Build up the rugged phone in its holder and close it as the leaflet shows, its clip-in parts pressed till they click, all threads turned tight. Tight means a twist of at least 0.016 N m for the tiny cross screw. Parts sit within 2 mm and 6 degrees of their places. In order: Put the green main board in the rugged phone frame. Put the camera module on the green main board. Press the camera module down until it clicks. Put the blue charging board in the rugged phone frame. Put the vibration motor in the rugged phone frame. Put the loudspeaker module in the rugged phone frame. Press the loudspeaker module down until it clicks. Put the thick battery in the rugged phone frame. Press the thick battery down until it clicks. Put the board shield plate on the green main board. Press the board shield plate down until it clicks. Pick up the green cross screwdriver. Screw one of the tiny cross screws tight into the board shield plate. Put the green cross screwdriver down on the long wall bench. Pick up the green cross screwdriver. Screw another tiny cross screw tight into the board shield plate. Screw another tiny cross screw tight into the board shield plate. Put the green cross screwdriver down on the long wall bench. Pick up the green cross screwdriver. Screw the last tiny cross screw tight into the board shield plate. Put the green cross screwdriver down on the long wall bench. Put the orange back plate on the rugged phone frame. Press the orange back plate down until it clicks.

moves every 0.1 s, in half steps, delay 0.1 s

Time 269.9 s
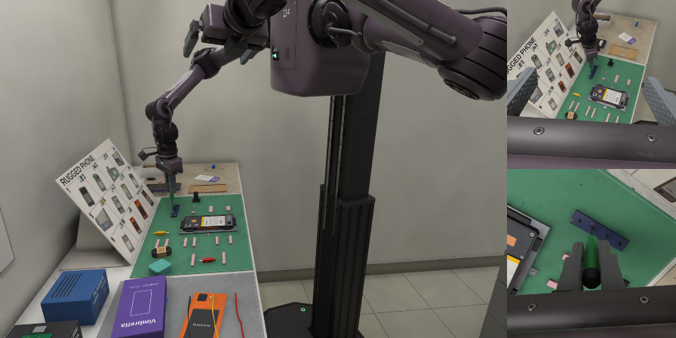C520 R426622520500600500433500574014e456514576 L481506428457545578590513542110e581506369

R501488503
hold
R502502501
R502504501
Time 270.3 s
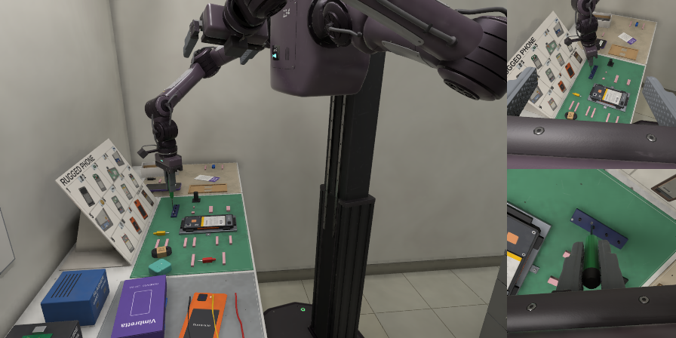C520 R426620520500600500433500574014e456513577 L481506428457545578590513542110e581506369

R502506501
R502506501
R502504501
R501504503
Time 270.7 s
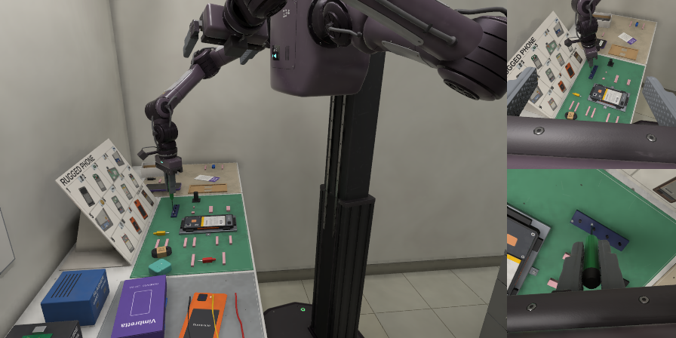C520 R426622520500600500433500574014e456514576 L481506428457545578590513542110e581506369

hold
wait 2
R502500501
R502502501
hold
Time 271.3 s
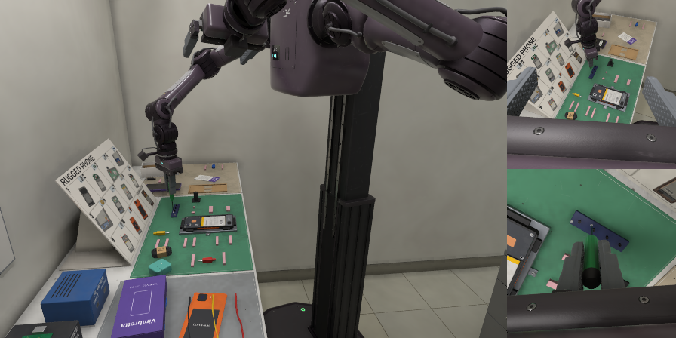C520 R426623520500600500433500574014e456515576 L481506428457545578590513542110e581506369

R501500503
hold
hold
R502480501
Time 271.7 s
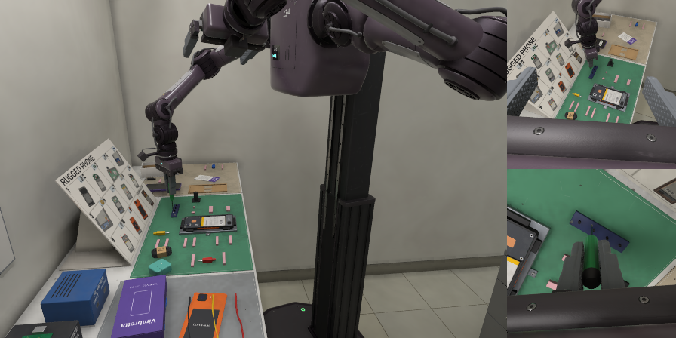C520 R426623520500600500433500574014e456515576 L481506428457545578590513542110e581506369

R502462501
R501468503
R503486503
hold
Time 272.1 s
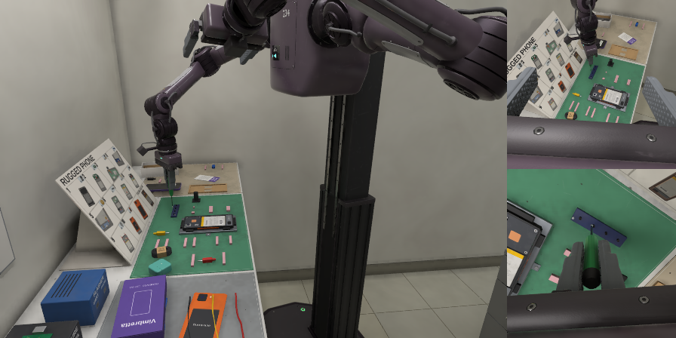C520 R426618520500600500433500574014e456512578 L481506428457545578590513542110e581506369

R500498500
R500498500
hold
hold
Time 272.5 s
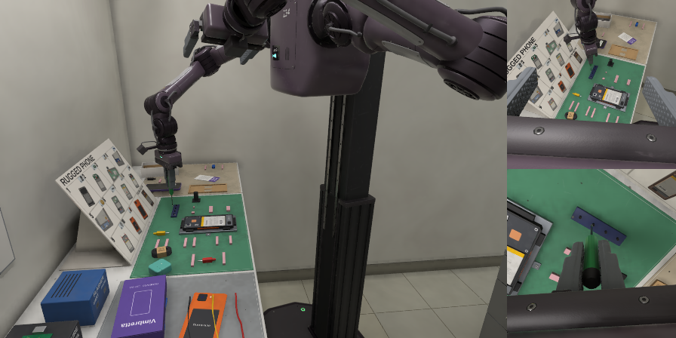C520 R426617520500600500433500574014e456512578 L481506428457545578590513542110e581506369

R502496501
R503494497500496500500
R510492485500482500500
R520490469500464500500
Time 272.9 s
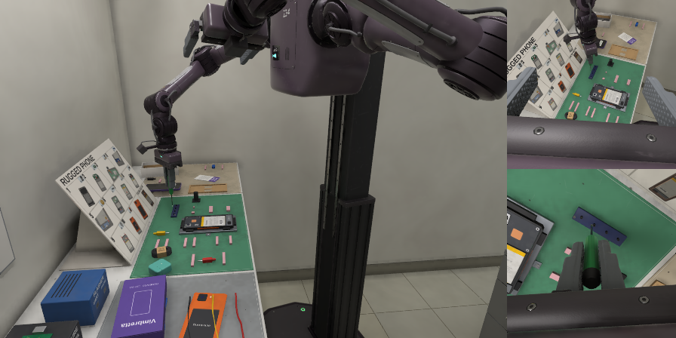C520 R427616518500600500428500570014e456512577 L481506428457545578590513542110e581506369

R529490451502444501500
R535492441500432500500
R537494435500428500500
R540496434500424500500
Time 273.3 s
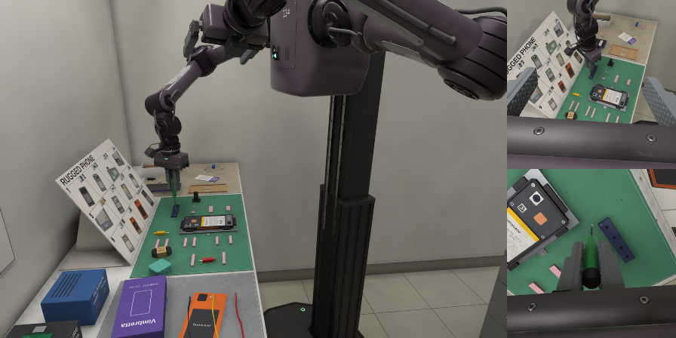C520 R433615507500600500406500535014e453512572 L481506428457545578590513542110e581506369

R538496433500424500500
R538498437500428500500
R533498446500436500500
R526498459498450499500e489492455
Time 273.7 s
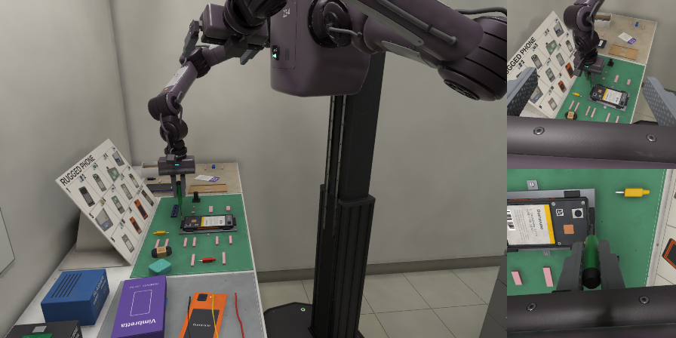C520 R441615492500600500402500478014e449513560 L481506428457545578590513542110e581506369

R515504478498472499500
R507508492499488502500
R506508502
hold
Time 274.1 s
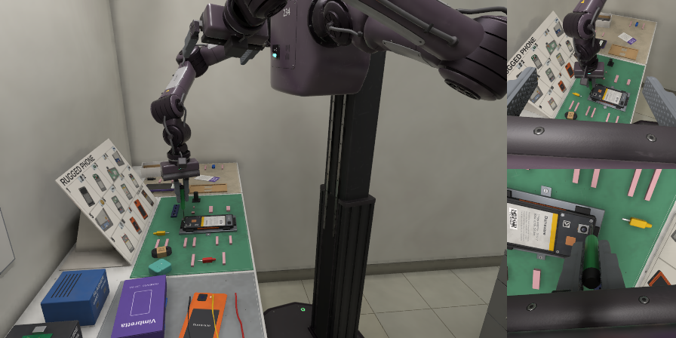C520 R444616487500600500409500460014e448512553 L481506428457545578590513542110e581506369

hold
hold
R501506503
R501514503
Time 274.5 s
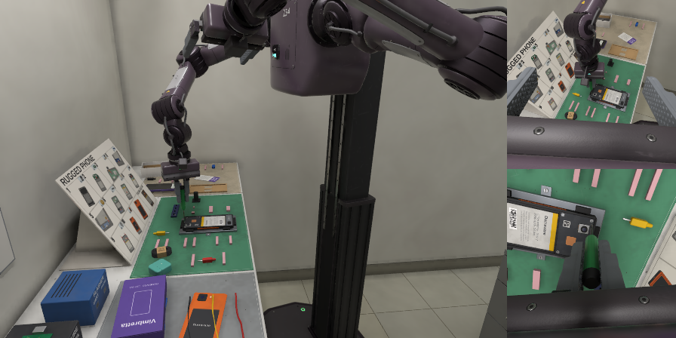C520 R444616488500600500408500460014e448512553 L481506428457545578590513542110e581506369

R501514503
R501508503
R501504503
R501504503
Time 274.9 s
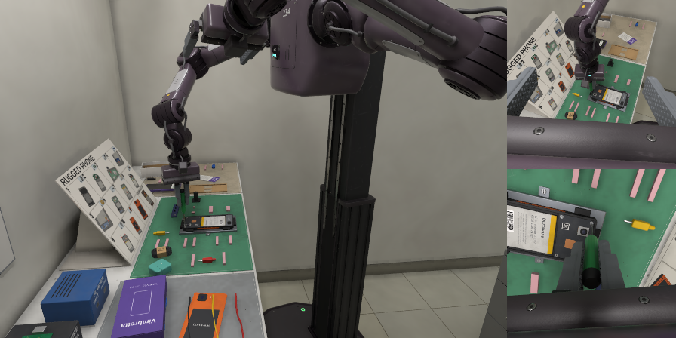C520 R444619488500600500408500460014e448513553 L481506428457545578590513542110e581506369

R503506503
R503504503
R501502503501500498500
hold
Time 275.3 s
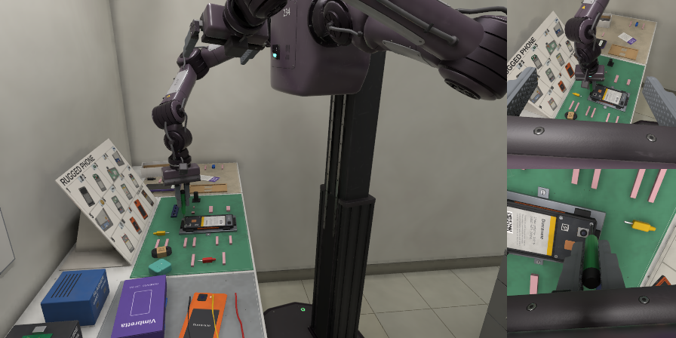C520 R444620488499600500408500460014e448514552 L481506428457545578590513542110e581506369

hold
R500502504
hold
R500500504
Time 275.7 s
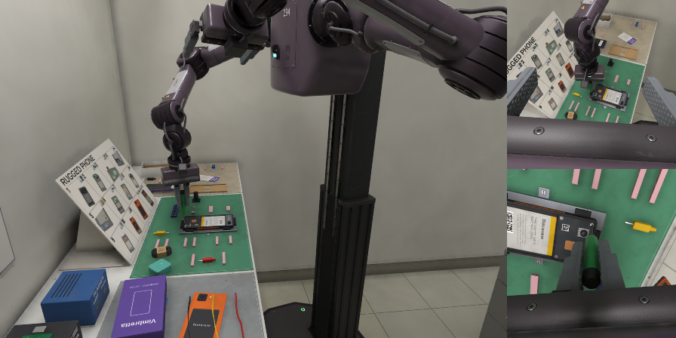C520 R444620488500600500408500460014e448514552 L481506428457545578590513542110e581506369

R500494504
R500486504
hold
R501494503
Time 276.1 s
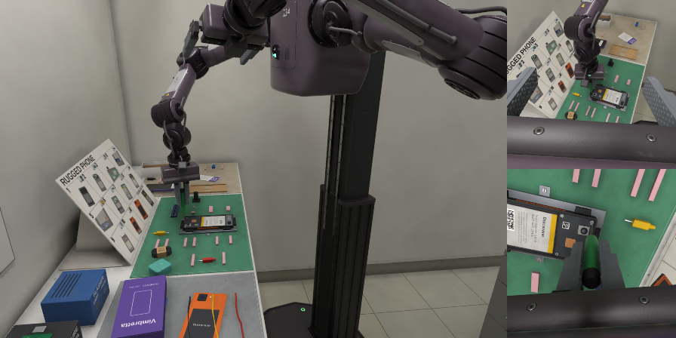C520 R443618488500600500408500460014e448513553 L481506428457545578590513542110e581506369

R501500503
R501504503
R501506503
R501506503
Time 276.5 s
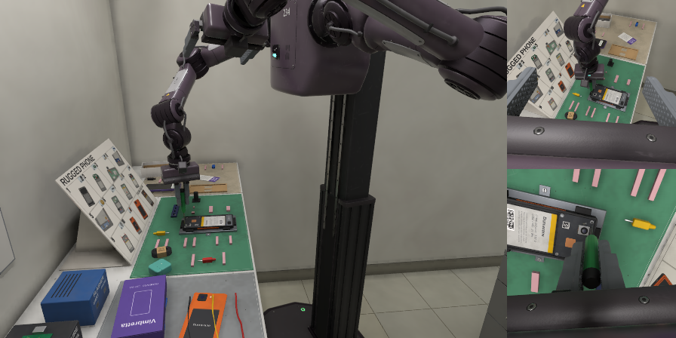C520 R443619488500600500408500460014e448513553 L481506428457545578590513542110e581506369

R501506503
R501504503
hold
hold
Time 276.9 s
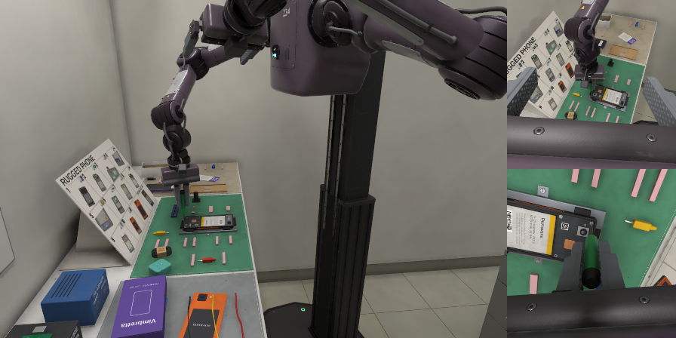C520 R443620488500600500408500460014e448514552 L481506428457545578590513542110e581506369

R502490501
R502484501
R501488503
hold
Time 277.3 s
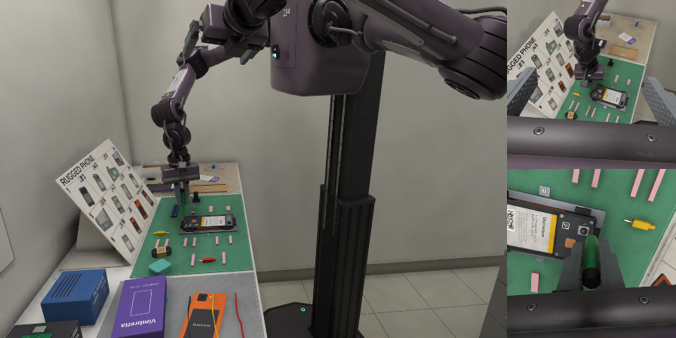C520 R443618488500600500408500460014e448513553 L481506428457545578590513542110e581506369

R501502503
R501504503
R501506503
R502506501
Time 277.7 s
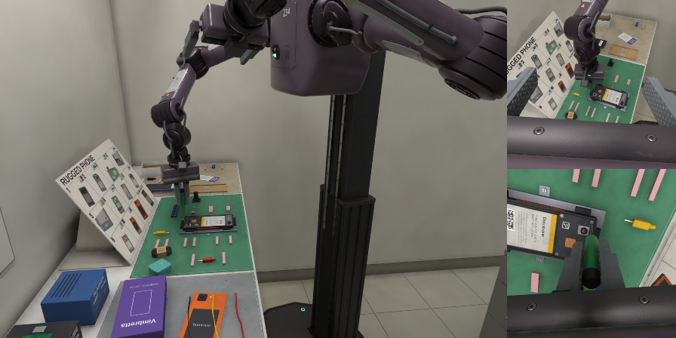C520 R443619488500600500408500460014e448513552 L481506428457545578590513542110e581506369

R502504501
R501504503
hold
hold
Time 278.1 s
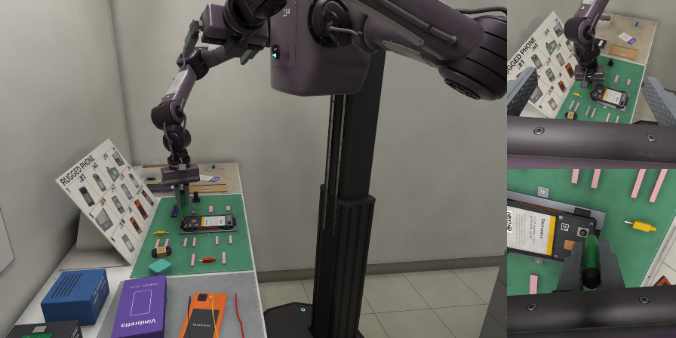C520 R443620488500600500408500460014e448514552 L481506428457545578590513542110e581506369

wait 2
R501500503
R501502503
R503504503
hold
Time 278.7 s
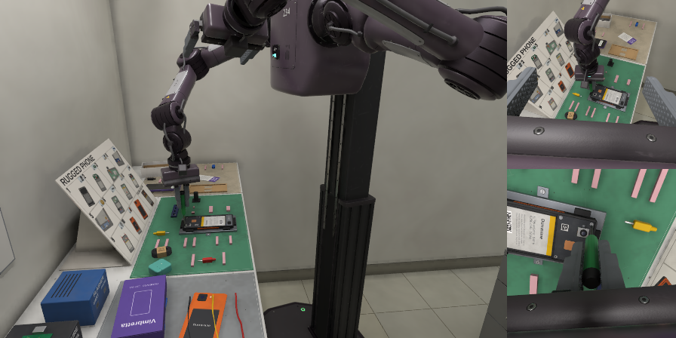C520 R443621488500600500408500460014e448514552 L481506428457545578590513542110e581506369

R501502503
hold
hold
hold
R500502504498508499500
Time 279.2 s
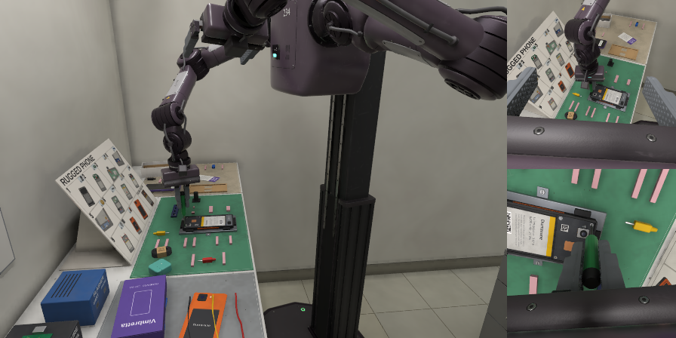C520 R443621488500600500408500460014e448514552 L481506428457545578590513542110e581506369

R500502504498544499500
R503502503500584500500
R501502503502602501500
R503502503500604500500
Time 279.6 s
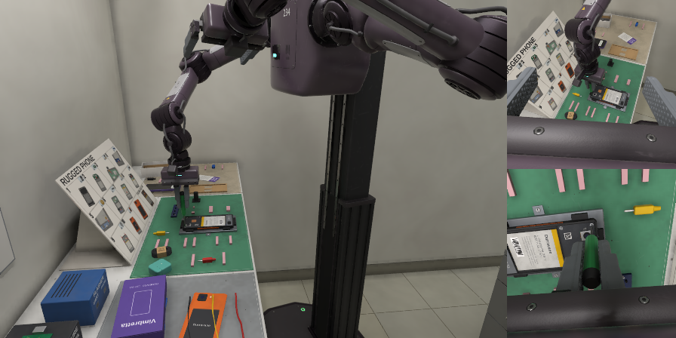C520 R443621488500600500401500512014e450518554 L481506428457545578590513542110e581506369

R501502503500604500500
R501502503500606500500
R501502503500606500500
R500502504500606500500
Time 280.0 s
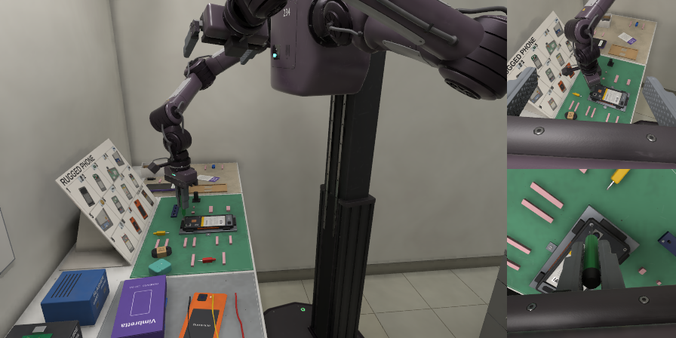C520 R444621488500600500440500580014e454524556 L481506428457545578590513542110e581506369

R500502504500606500500
R500502504500604500500
R500502504500604500500
R502502505500606500500
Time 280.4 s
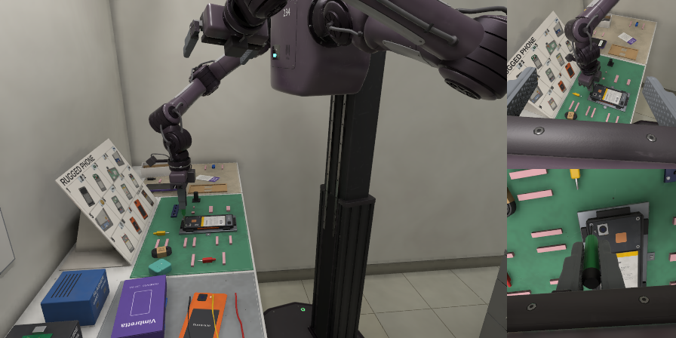C520 R443621488500600500505500600014e457528557 L481506428457545578590513542110e581506369

R502502505500606500500
R502502505500606500500
R500502504501606498500
R500502504501604498500
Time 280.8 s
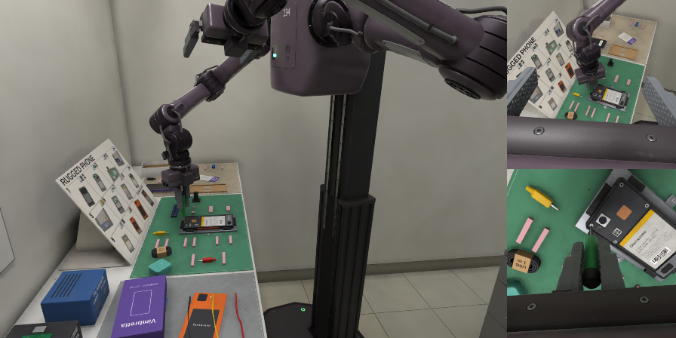C520 R443621488500600499576501565014e461533558 L481506428457545578590513542110e581506369

R503502503500604500500
R504502501502606501500
R501502503501606498500e503506493
R500502504499604497500e494498498
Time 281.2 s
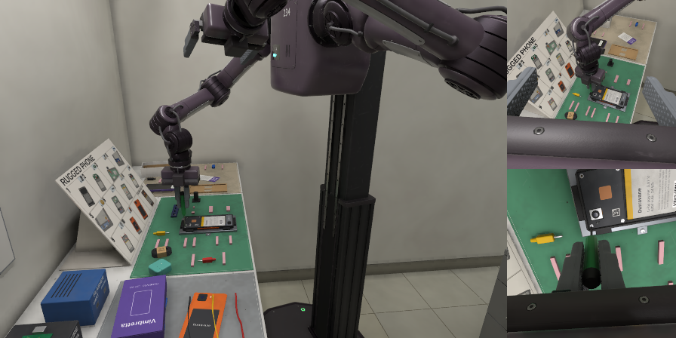C520 R444621488500600500600500490014e465538558 L481506428457545578590513542110e581506369

R501502503500604500500e496498499
R501502503500606500500e501502496
R501502503500606500500e501500498
R500500504500598500500
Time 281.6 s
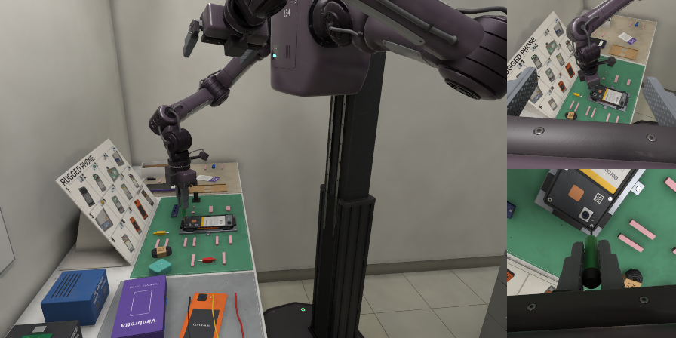C520 R444621488500600500554500416014e465538558 L481506428457545578590513542110e581506369

R500492504500560500500e501502498
R500486504500516500500e488488498
R500486500502466501500e467466496
R500492500500430500500e463460497
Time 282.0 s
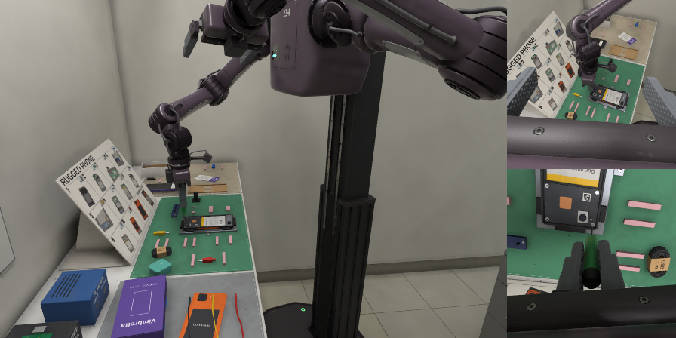C520 R443619488500600500541500409014e462535558 L481506428457545578590513542110e581506369

R501496503500416500500e475470499
R501496503500414500500
R502494501500416500500
R504494501500416500500
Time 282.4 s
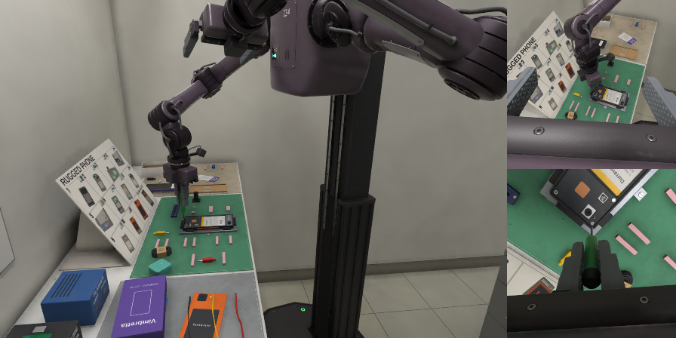C520 R443619488500600500588500453014e458529558 L481506428457545578590513542110e581506369

R501496503500414500500
R499496504498414499500
R500496504498414499500
R504496501499418502500
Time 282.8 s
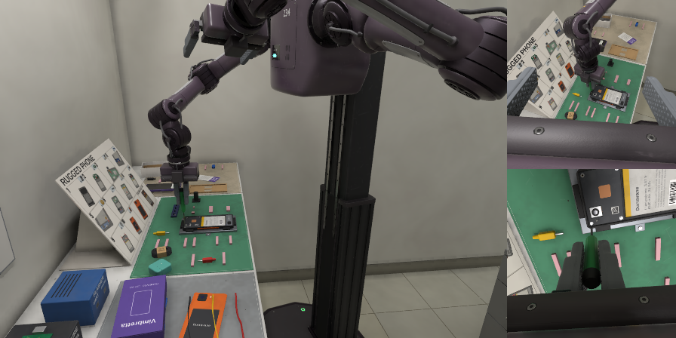C520 R443618488501600500598499517014e455526558 L481506428457545578590513542110e581506369

R503500503499436502500
R502502501500458500500
R502502501500478500500e492490493
hold
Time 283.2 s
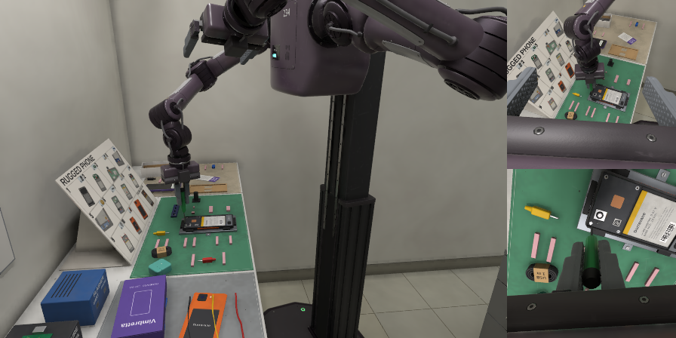C520 R444618488500600500586500551014e454523557 L481506428457545578590513542110e581506369

hold
hold
R500502504500484500500
R499504504500466500500
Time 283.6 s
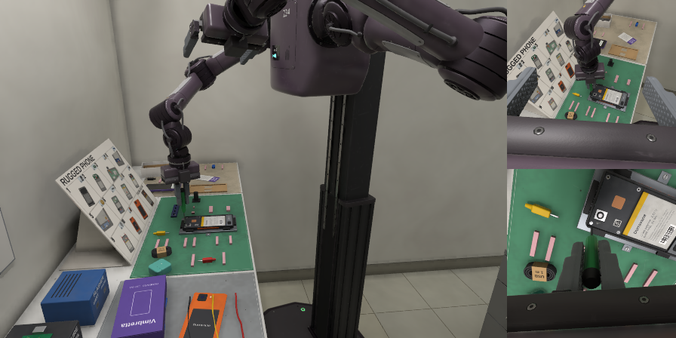C520 R444618488500600500585500552014e453523557 L481506428457545578590513542110e581506369

R499502502500450500500
R499500502500434500500
R499498502500416500500
R501496503500402500500
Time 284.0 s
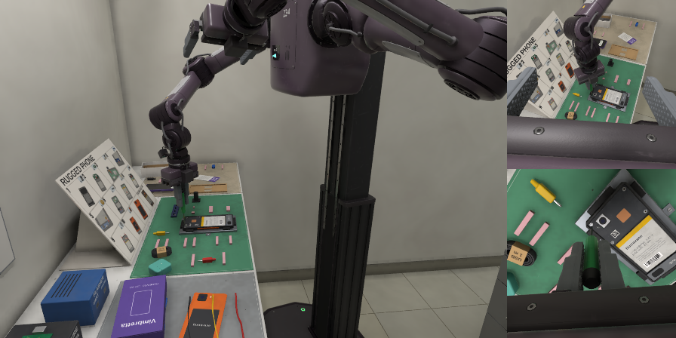C520 R443619488500600500546500589014e451520555 L481506428457545578590513542110e581506369

R502494501500396500500
R501496503498394499500
R501496503498394499500e485468488
R502496501499394502500
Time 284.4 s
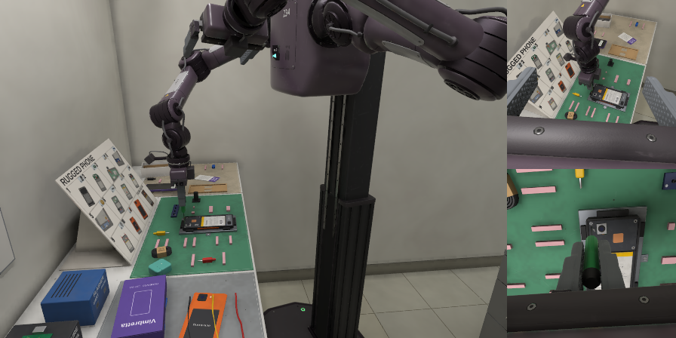C520 R443619488501600500477500597014e449516554 L481506428457545578590513542110e581506369

R502496501499394502500
R504496501500394500500
R502496501500394500500
R504496501500394500500
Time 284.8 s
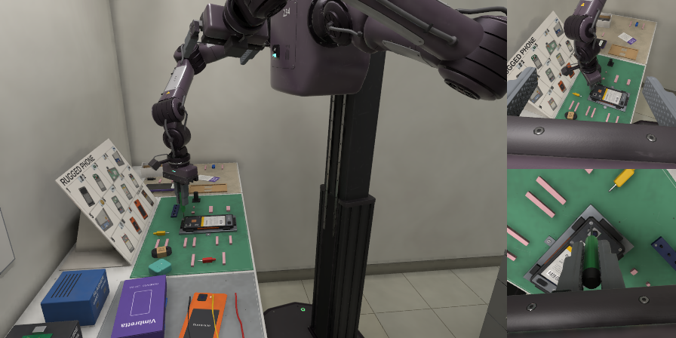C520 R443618488500600500408500540014e446508550 L481506428457545578590513542110e581506369

R503496503498394499500
R501496503500400500500
R501500503500424500500
R501504503500452500500e496484483
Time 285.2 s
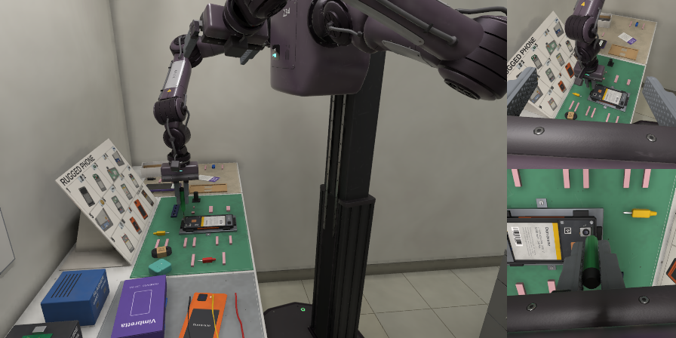C520 R443618487500600500405500470014e444502546 L481506428457545578590513542110e581506369

R501504503500478500500
R501500503500494500500
hold
hold
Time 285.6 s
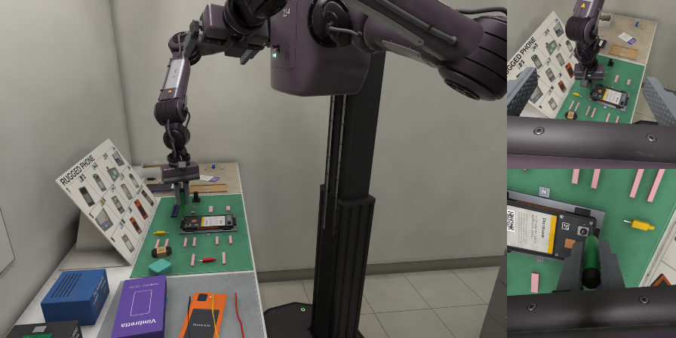C520 R443618488500600500408500460014e444501545 L481506428457545578590513542110e581506369

hold
hold
R502502501500494500500
R503506499500490500500
R502508501
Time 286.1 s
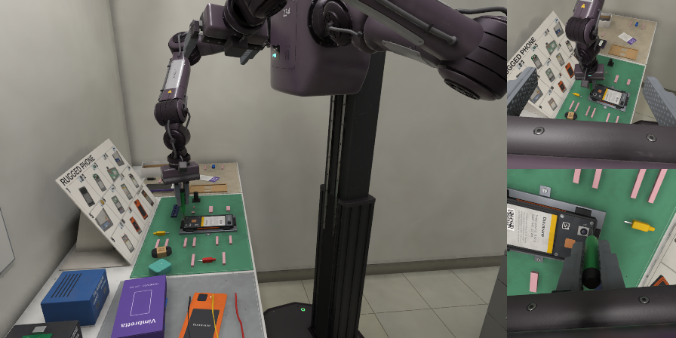C520 R444619487500600500410500456014e444501544 L481506428457545578590513542110e581506369

R501508503
R501506503
R501504503
R501504503
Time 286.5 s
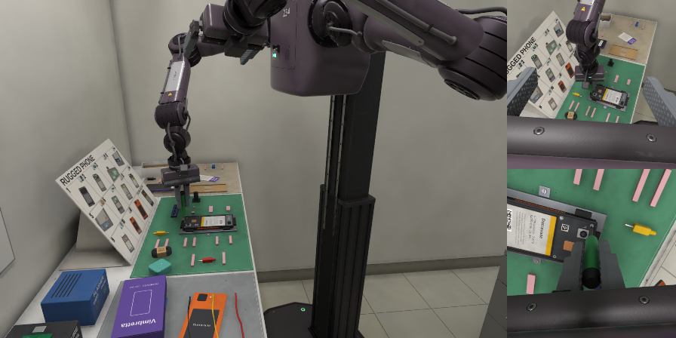C520 R444621487500600500410500456014e444502544 L481506428457545578590513542110e581506369

R503504503499508502500
R500502504498544499500
R501502503498584499500
R501502503500602500500
